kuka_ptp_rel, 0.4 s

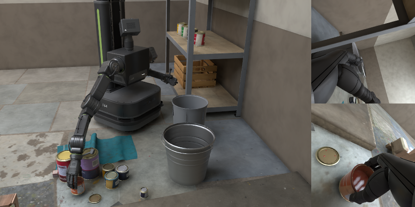R joints 18 55 14 30 40 -40 13, 361 -776 66, 4 3 -100, 46 -89 -1, 63, tips 12 4 105, 18 79 106, 3 80 105, -11 78 102, -22 76 91. L joints -58 20 31 134 147 -55 8, 243 229 323, 12 -89 44, -98 -3 21, 81, tips 13 10 103, 18 -89 104, 3 -89 105, -11 -90 102, -24 -88 86. Torso joints 24. Camera 1400 -1494 1047, -55 73 -41, 80 60 0

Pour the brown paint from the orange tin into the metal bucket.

R: PTP_REL {A1 4.38, A2 1.26, A3 -2.45, A4 4.61, A5 -0.50, A6 -6.74, A7 -1.60}
R: GRIP(48.1)
L: PTP_REL {A1 -0.05, A2 -0.05, A3 0.04, A4 0.01, A5 0.01, A6 -0.06, A7 -0.02}
